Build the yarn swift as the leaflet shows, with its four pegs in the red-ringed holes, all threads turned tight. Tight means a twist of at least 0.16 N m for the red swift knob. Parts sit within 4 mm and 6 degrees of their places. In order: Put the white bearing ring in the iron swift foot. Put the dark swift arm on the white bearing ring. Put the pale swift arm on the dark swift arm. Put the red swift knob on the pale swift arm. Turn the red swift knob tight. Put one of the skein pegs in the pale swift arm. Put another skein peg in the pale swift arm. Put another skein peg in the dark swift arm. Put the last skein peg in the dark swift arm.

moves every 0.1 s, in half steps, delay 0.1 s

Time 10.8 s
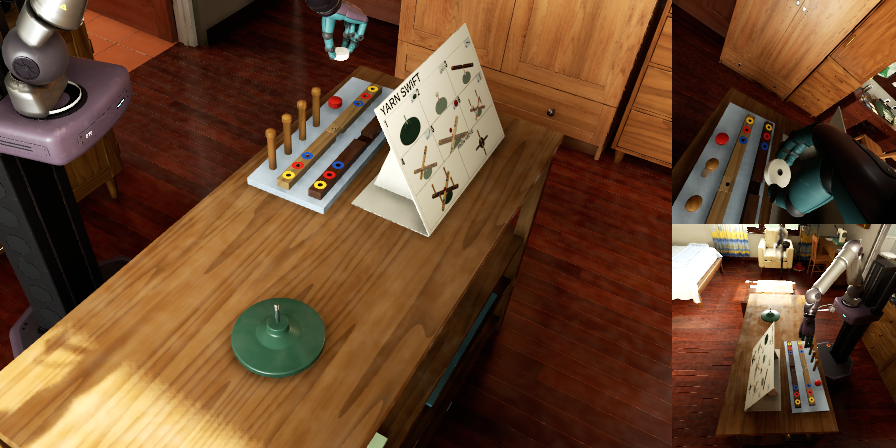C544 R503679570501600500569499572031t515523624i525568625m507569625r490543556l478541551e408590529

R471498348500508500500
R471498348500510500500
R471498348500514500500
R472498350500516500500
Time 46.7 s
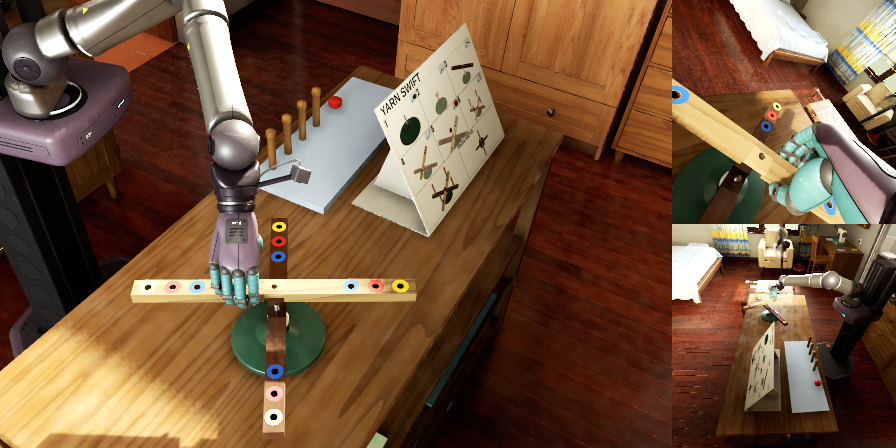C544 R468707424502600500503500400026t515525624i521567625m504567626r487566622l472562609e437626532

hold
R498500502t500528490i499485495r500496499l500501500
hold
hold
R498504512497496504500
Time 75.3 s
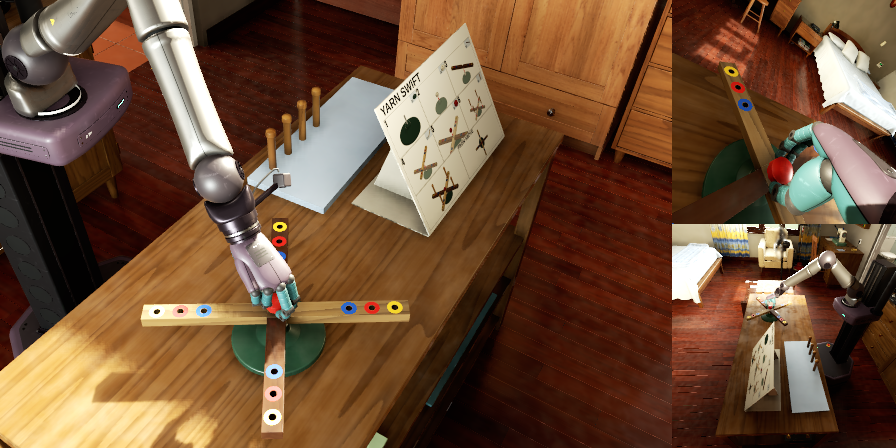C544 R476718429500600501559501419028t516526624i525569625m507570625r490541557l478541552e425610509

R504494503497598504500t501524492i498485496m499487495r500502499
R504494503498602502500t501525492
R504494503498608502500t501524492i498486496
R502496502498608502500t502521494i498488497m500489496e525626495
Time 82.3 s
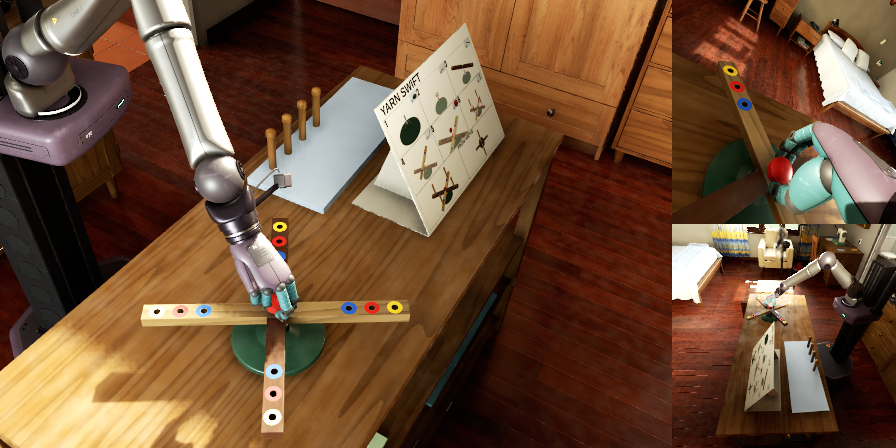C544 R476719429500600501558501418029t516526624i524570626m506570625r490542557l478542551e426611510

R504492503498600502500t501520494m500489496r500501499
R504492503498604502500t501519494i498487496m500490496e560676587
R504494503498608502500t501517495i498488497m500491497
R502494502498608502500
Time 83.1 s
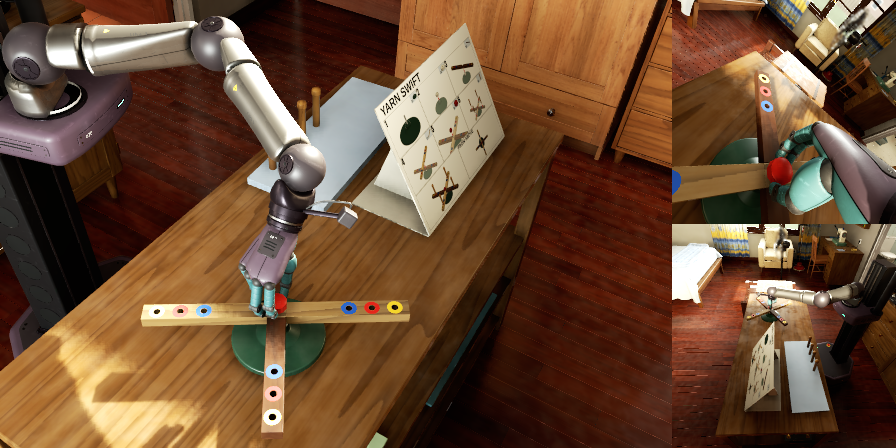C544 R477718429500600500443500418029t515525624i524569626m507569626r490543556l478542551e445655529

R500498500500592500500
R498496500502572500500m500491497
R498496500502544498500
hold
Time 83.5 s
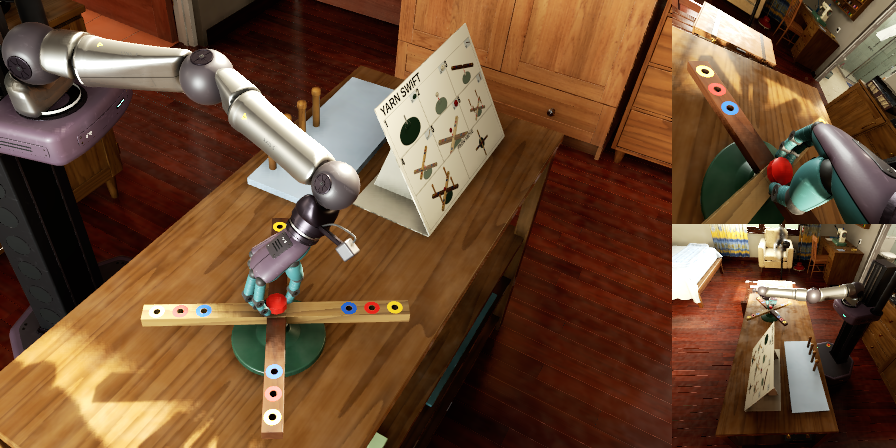C544 R477719429499600499408499460029t515525624i524569626m507569626r490543556l478542551e442659508

hold
hold
Rt503514497i498491498m499493498
Rt501506499i499496499m500497499
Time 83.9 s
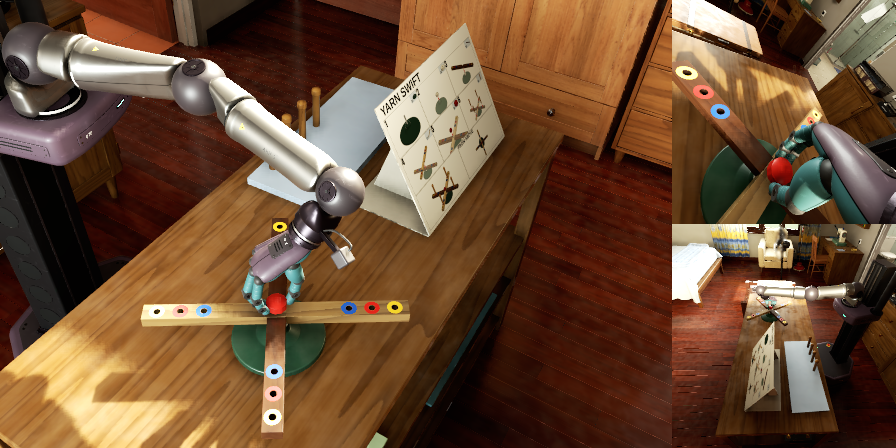C544 R477719429500600500405500469029t515525624i524569625m507569626r490543556l478542551e440660503

Rt500499500i500501500m500501500
R500496502500494500500t500497500i500503500m501503500
R500496502500472500500t500495500i500504500m500504500e514502552
R498496502500444500500t500493500i500506500m500506500r500499504l500499503
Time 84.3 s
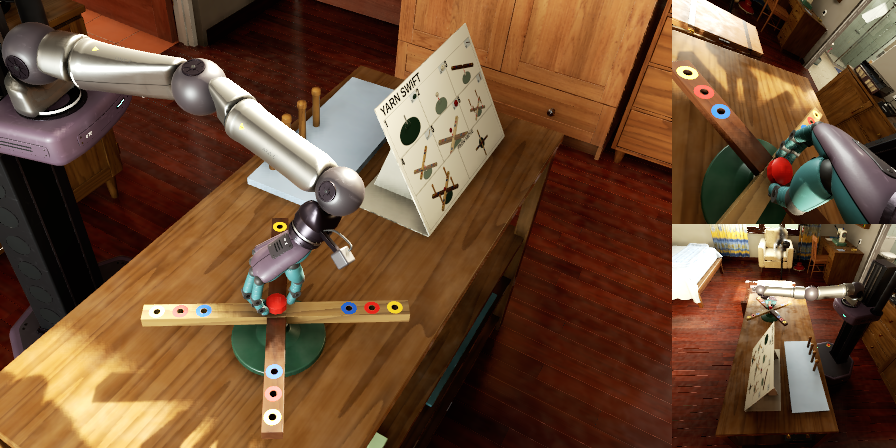C544 R477718429500600500405500468033t514523625i524571626m506571626r490543556l478542551e440660503

R497496504500412500500t500495500i500504500r500499503
R495492503500390500500m500502500r500498507l501498506
R495492503498376500500t501500500r500499504l500499504e510456636
R495492503498372500500l500500503e497434607
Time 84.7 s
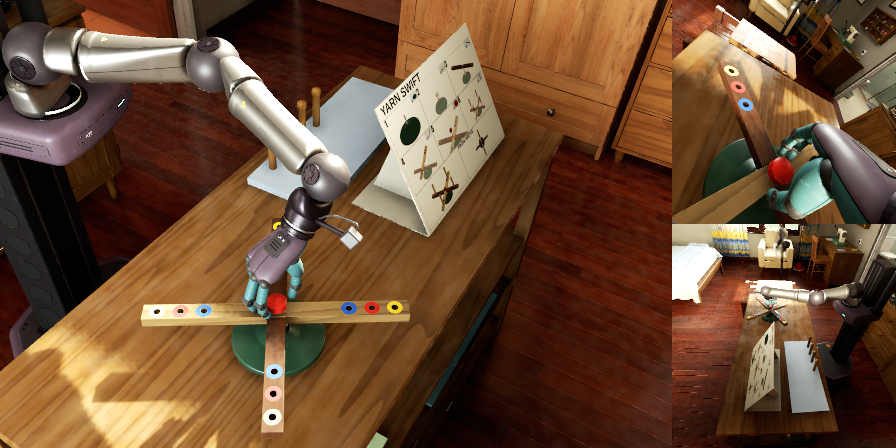C544 R478718429501600501428501431044t514517625i524576626m506577626r490541560l478540554e444657522

R494494501496376499500r500500502l500500502e486410571
R494496501496380499500r500500502
R494498499498390500500r500500502
R494500499498398500500r500500502l501500501
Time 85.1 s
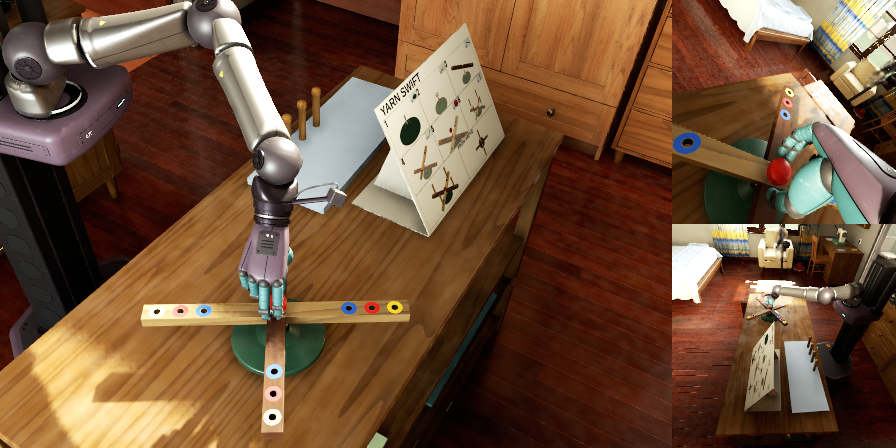C544 R477717429500600501493501400043t515518625i524576626m506576626r490541564l478540558e443642536

R496500499498404500500e423346383
R496498501498406500500
R498494502498408500500l500499501
R498492500498404498500
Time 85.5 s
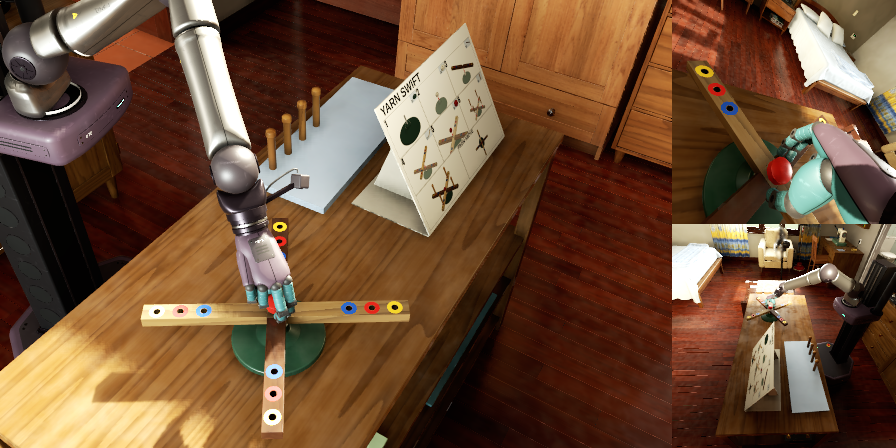C544 R476718430499600501550501413043t515518625i524576626m506576626r490541566l479540559e431616519

R500492498500394498500e378458332
R501490496500382498500e398496352
R502494498501372496500e432530379
R500498498501370496500
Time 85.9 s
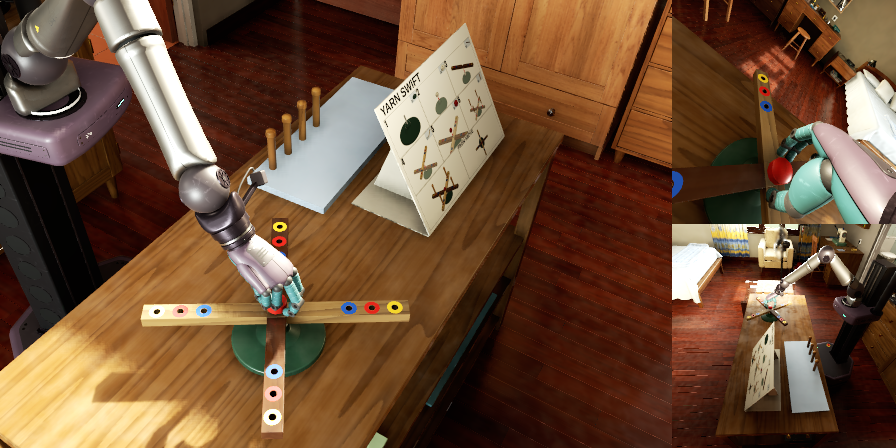C544 R476717430498600500590502457043t515518625i524576626m506576626r490541566l479539560e411606491

R496502499503368496500
R494502499502370498500
R492504498502370500500
R492506498502374500500
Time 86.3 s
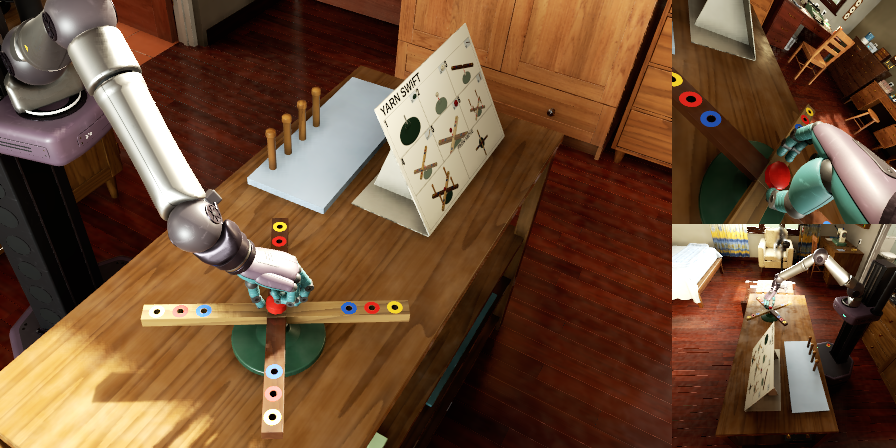C544 R477717429500600499595500532043t515518625i524576626m506576626r490541566l479539560e406616475

R492506498502386502500
R492506500502408502500
R493504503502442502500
hold
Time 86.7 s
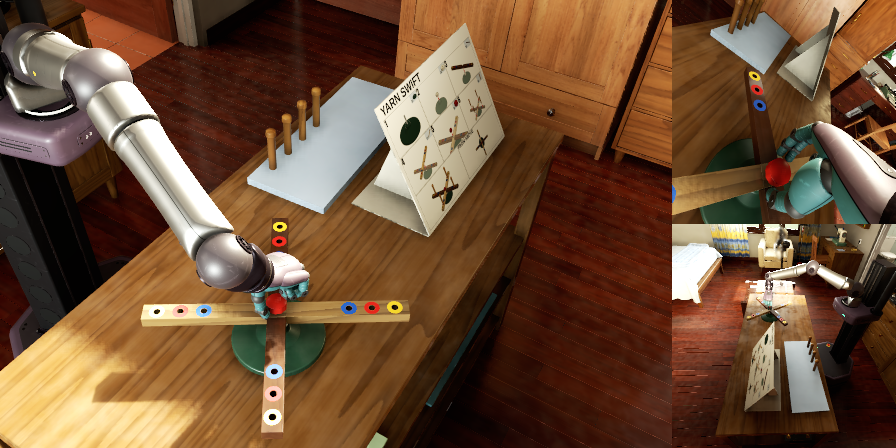C544 R477718429501600500553500585043t515518625i524576626m506576626r490541566l479539560e411638467

hold
hold
R499498504500500500500
R500498502t500505500i500494500m500494500
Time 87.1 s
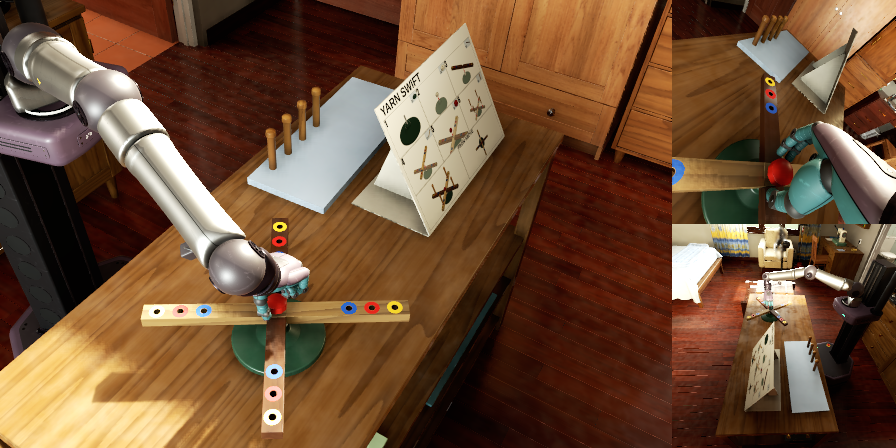C544 R476718429500600500542500591043t515518625i524576626m506576626r490541566l479539560e412644466

hold
Rt500505500i500494500m500494500
Rt500505500i500494500m500494500
R500498502498506500500t500505500m500499500
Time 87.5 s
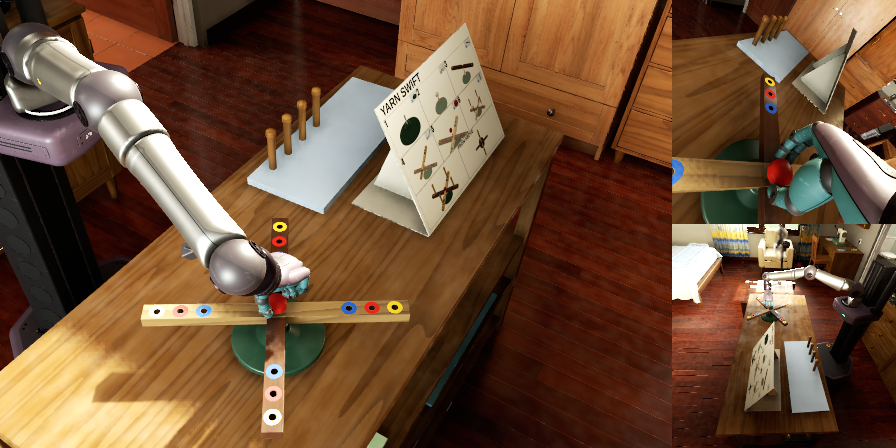C544 R477718429500600500542500591033t515523625i524570626m506571626r490541566l479539560e412644466

R500500502498526500500t500508498i499495499m500495498
R500500502498550500500t502521494i498490497m499489496r500500498l501501498e485426513
R498498502500576500500t503530489i498485495m499485493r500500497
R498496502500594500500t503526491i498487496m499487495l501500497
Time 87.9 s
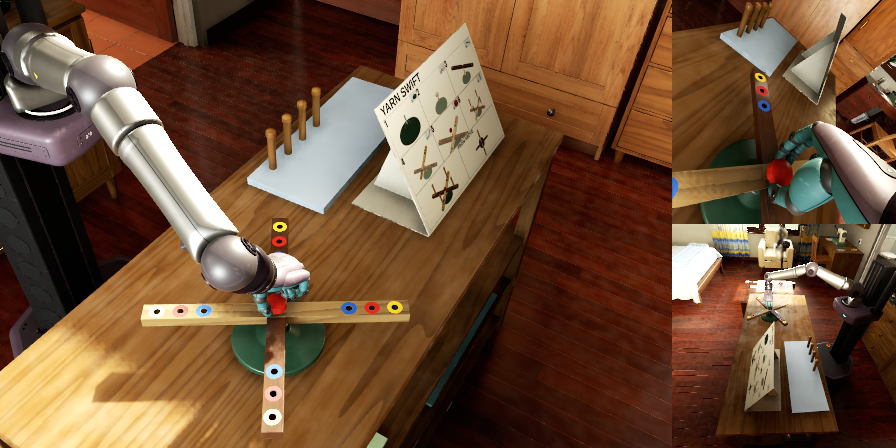C544 R477718429500600500558500582029t515524624i524568626m506569625r490541565l479539559e411638467

R498496502500606500500t502526492i498487496r500500497l500500497
R498494502498608500500t502525492r500500497
R500494502498608500500t502524493m500488496r500500497l500500498e489412555
R500494502498608500500t503523494i498488497m500489497r500500497l501501498
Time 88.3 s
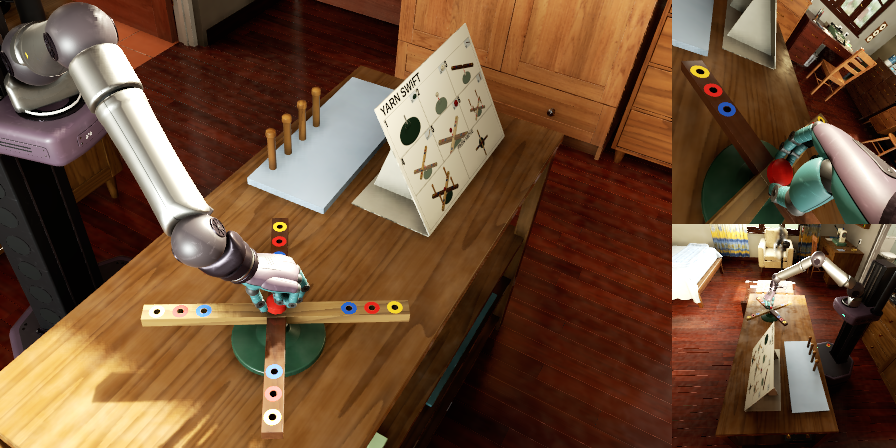C544 R477718429499600500594501534028t515524624i524567625m506568625r490540561l479540555e406620472

R500494502498608500500t503521494i498489497m500490497l501501498
R498494502498608500500t503520495i499490498r500501497l500501498
R497496504498608500500t502518496i499491498m500491497l500500498
R497496504498608500500t502516496i499491498l500501498
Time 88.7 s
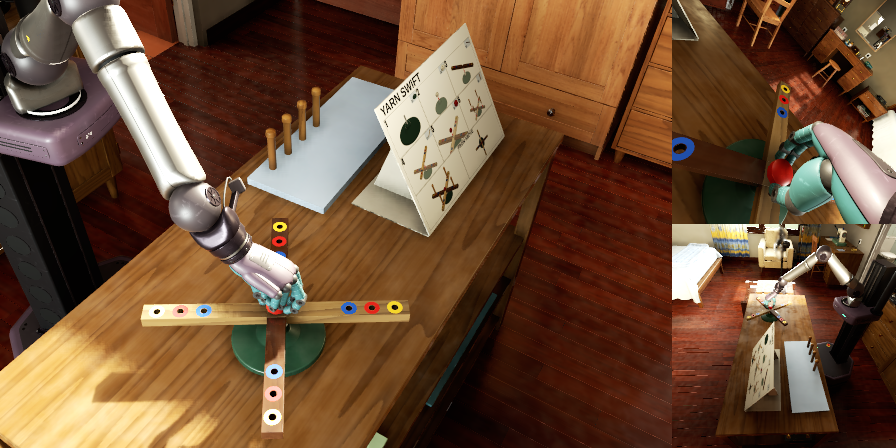C544 R477718429499600501595501470029t514524624i524568626m506569626r490541558l479541553e407608483

R497498504500604502500t502514496m500492497r499501499
R498498502500598502500t502511497i498493498m500492497l500501499e636562683
R500498502498594502500i498492498r500501499
R500496502498594502500t502513497i498490497m500490497r500501499
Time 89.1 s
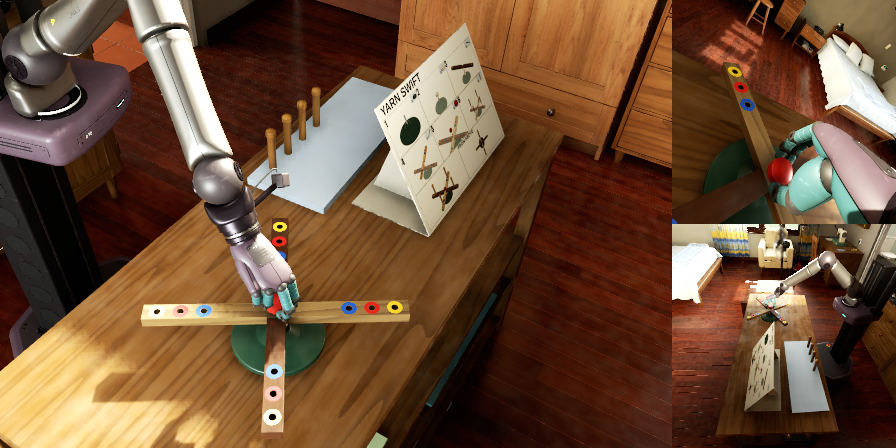C544 R477718429500600502561502421029t515525624i524569626m506570626r490542557l478542551e422609505

R502496502498596502500t502519495i498487497m500488497
R502496502497600504500t502522494i498486496m500487496
R502496502497604504500
R502496502497608504500t501521494i498488497m499489496
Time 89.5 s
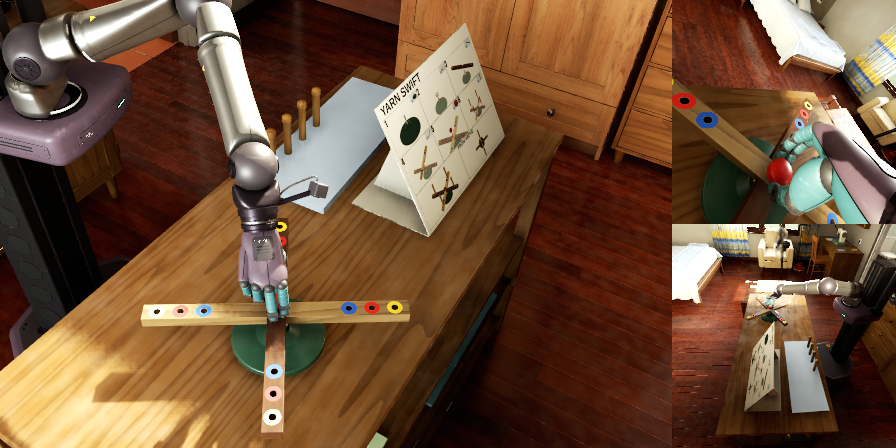C544 R477718429500600501508501400028t516525624i524568626m507569626r490543556l478542551e440633532

R502498502500610502500t502519495i498489497e520616471
R500498502500610502500t502517495m500490496
R500500502500610500500t502516496i498490498m500490497
R500500502500610500500m500491497
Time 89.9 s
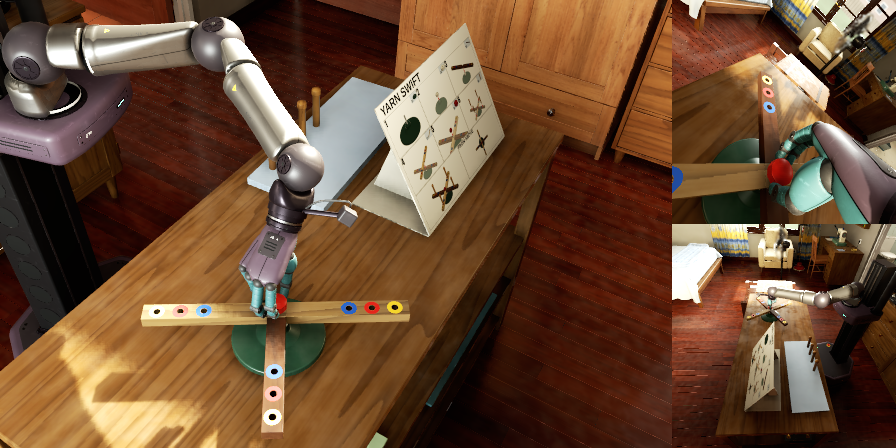C544 R477718429500600500446500416029t515525624i524568626m506569626r490543556l478542551e445655532

R500500502502602500500t502515496
R500500502502590500500
R500500502502566500500t502514497i499490497
R498500502502538498500
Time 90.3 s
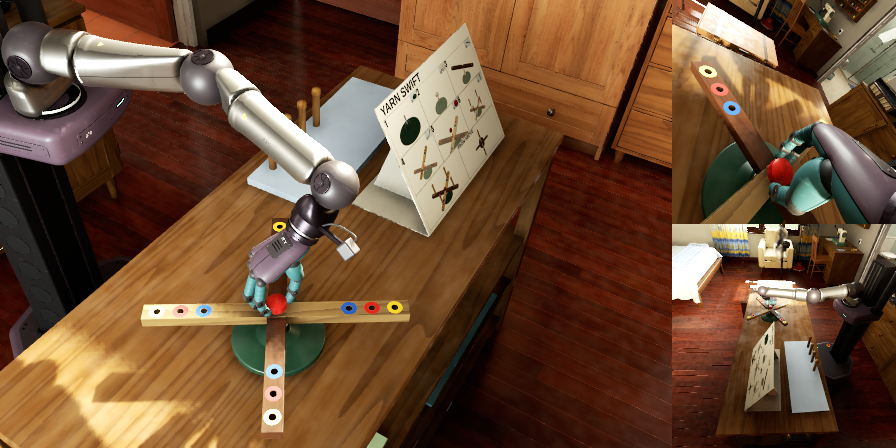C544 R477718429500600499409499460029t515525624i524569626m506569626r490543556l478542551e442660511

hold
hold
Rt502517496i498490498m500490497
Ri498489497
Rt501509498i499495498m500495498
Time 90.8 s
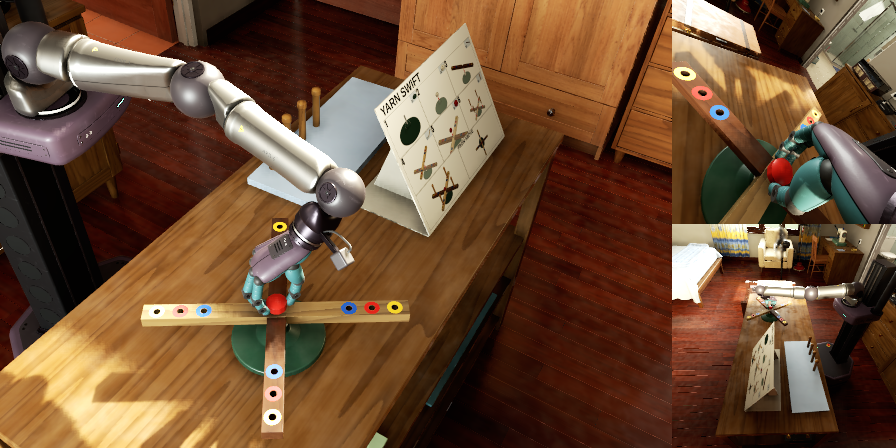C544 R477718429500600500405500470029t515525624i524568626m506569626r490543556l478542551e440660502

Rt500499500i501500500m499500500
Rt500498500i500502500m500502500
Rt500496500i500504500m500504500
R500500502500484500500t500493500i499507500m500507500r500499502l500499501
R500498502500458500500t500495500i499506500m500506499r500497503l501497503
R500494502500426500500i499503500m500503499r500498506l501498505e531494622
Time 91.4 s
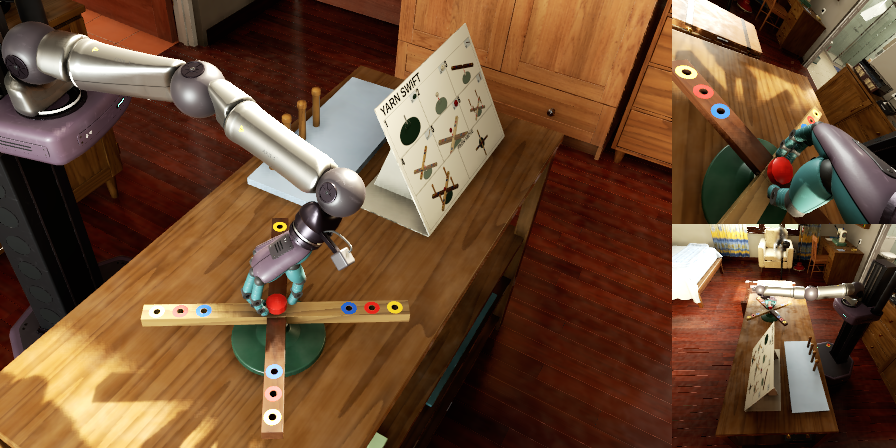C544 R477719429500600500405500468038t515521624i524573626m506574626r490542556l478541551e440660502

R497492504500398500500m501500500r500499504l500499503
R496490501498380500500i500499500r500500503l500500502
R494490501498372500500m500499500r500500502l500500502
R494492501498372500500r500500502
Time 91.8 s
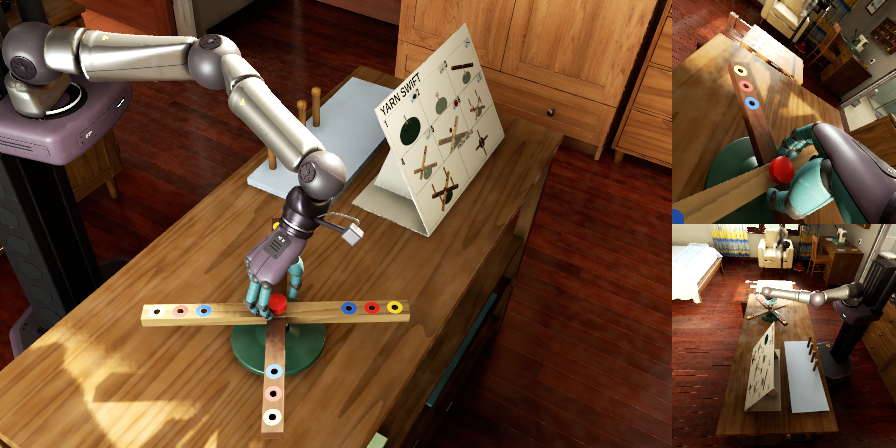C544 R478718429501600502434502425044t515518624i524577626m507577626r490540562l478539555e445657525

R494494501498378500500r500500502e485402548
R494496501496384499500r500500502l500500502
R494498499496394499500r500500502
R494498499496402499500r500500502
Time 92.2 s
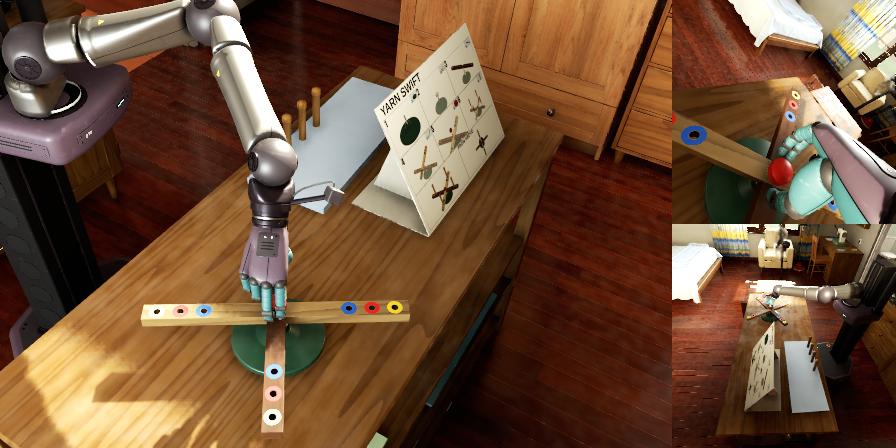C544 R477718430500600502501502400043t515518624i524576626m506576625r490540564l478539558e443641535

R494498499498406500500l501500501
R496496499498408500500
R498494500498410500500
R500492500498402498500
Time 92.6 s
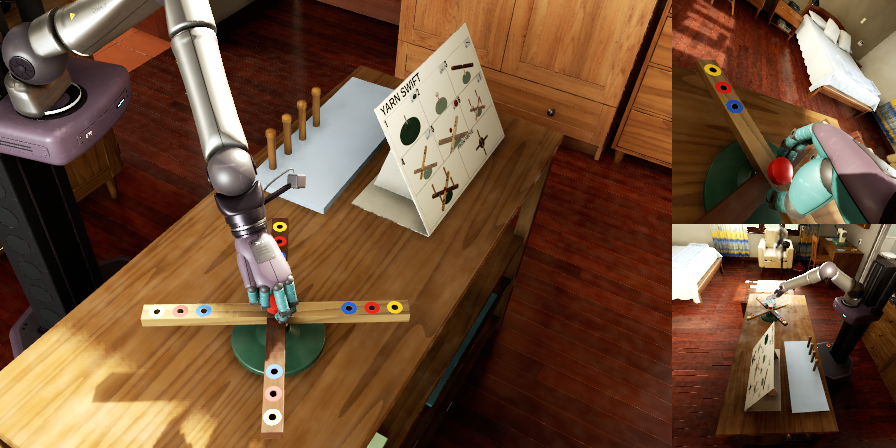C544 R477718430499600501555502416043t515518624i524576626m506576625r490540566l479539559e430615516

R500492500500390498500e390472344
R499492496501378496500e414508365
R499496496501370496500
R496500497500368498500
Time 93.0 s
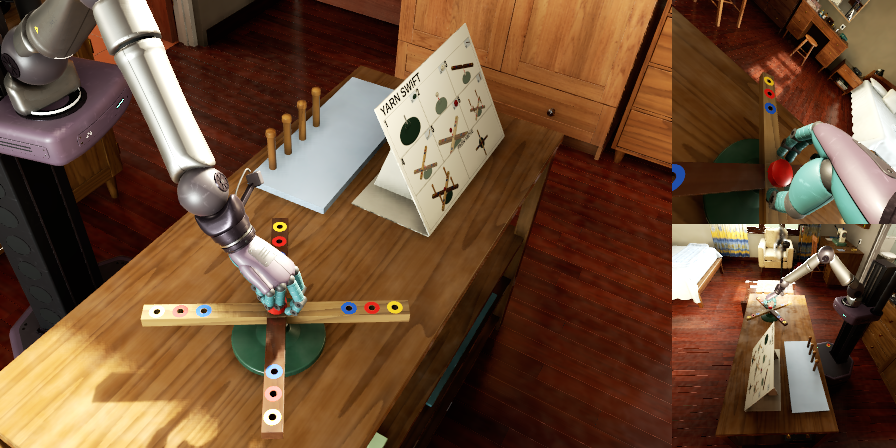C544 R477717430498600500593501464043t515518624i524576626m506576625r490540566l479539559e411607490

R496502499502368498500
R494504499502370500500
R492508498502370500500
R492508500502378502500
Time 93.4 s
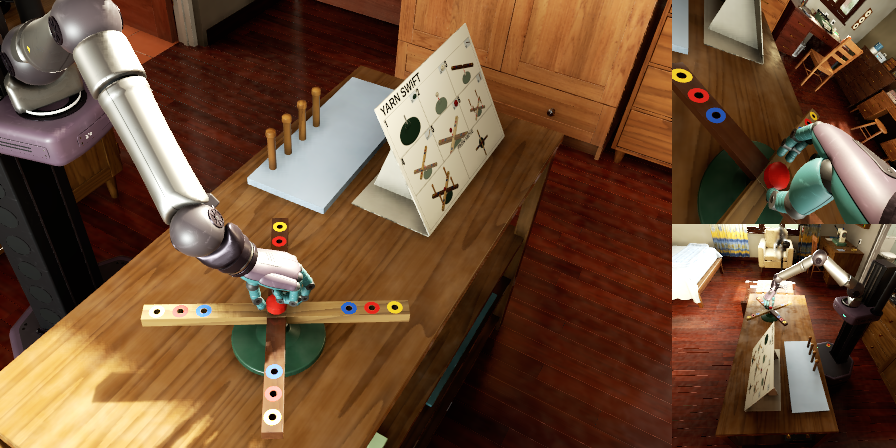C544 R478717429500600499592500539043t515518624i524576626m506576625r490540566l479539559e408619475

R492508500502392502500
R494504501502420502500
R493502503502454502500
R495500503
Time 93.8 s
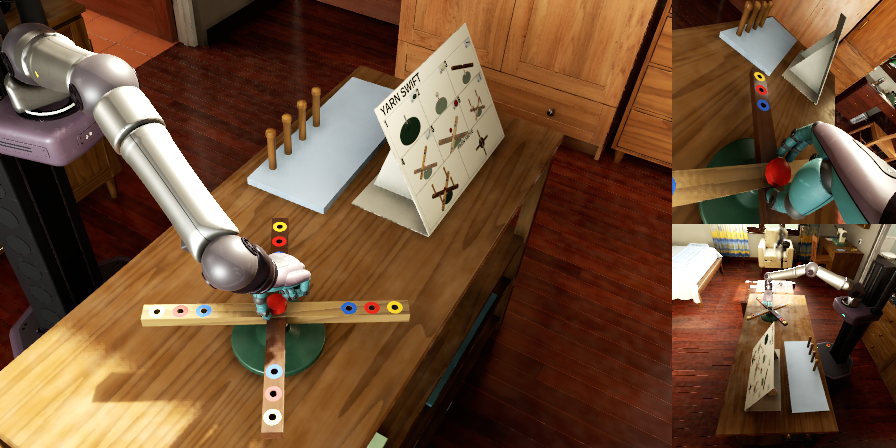C544 R477718429500600499549500587043t515518624i524576626m506576625r490540566l479539559e412640467

R497498504500496500500
hold
hold
hold
